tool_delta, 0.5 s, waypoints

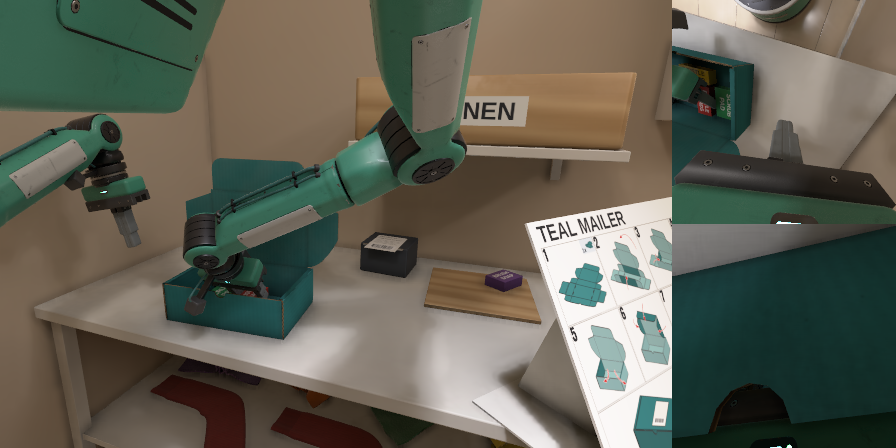R -170 354 757, 18 74 64, -96 -1 28, 46. L -401 245 762, 22 98 3, -94 20 26, 0. Base. Camera 377, 0 26 97, 100 -2 0

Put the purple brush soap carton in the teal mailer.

R464485435500500500500 L500500500500500500502 B500500500
